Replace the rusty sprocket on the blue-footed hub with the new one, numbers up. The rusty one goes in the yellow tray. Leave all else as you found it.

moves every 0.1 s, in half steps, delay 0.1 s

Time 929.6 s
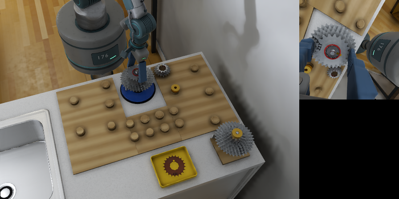C557 R474760464480598506452484586085e448626511

hold
hold
hold
R499504502
R499510502
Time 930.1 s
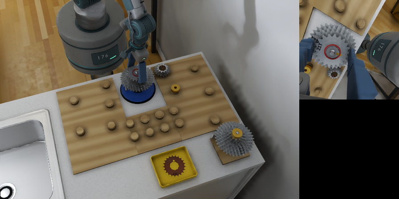C557 R474761465480598506452484586085e449627510

R497514501
R497512501
R499506502
hold
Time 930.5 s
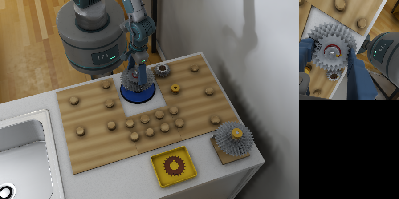C557 R474763464480598506452484586085e450628508

hold
R497498501500500500510
hold
hold
hold
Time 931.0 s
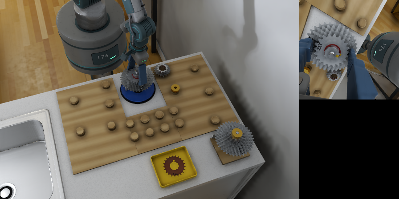C557 R474764464479598506452484586090e450628508

R499496502
R498484504
R497470505
R497458505
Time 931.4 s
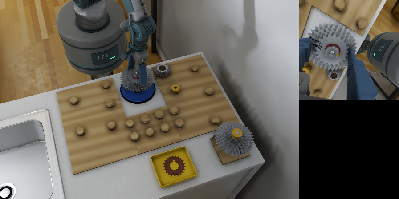C557 R474761465479598506452484586090e448626510

R506456507
R524472520
R543496536500500500493
R562520552498500499500
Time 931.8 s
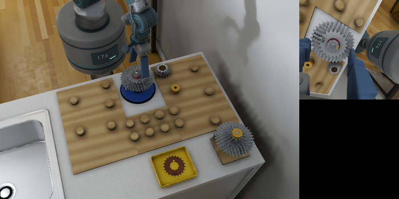C557 R479755469480598506452485586090e448625515

R574538562499502497500
R577548566
R575554562499500497500
R565564555500500496500
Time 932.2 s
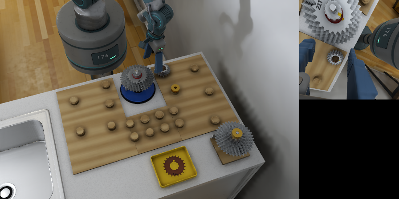C557 R496765482480598505452486587083e460629515

R552570545
R530560525
R511540510
R499518502
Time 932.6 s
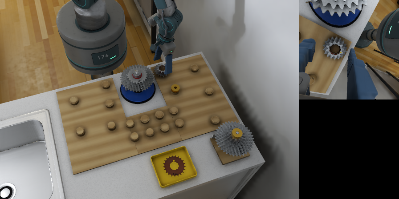C557 R503778488480598505452486587083e472635512

hold
hold
R497498501
R497500501
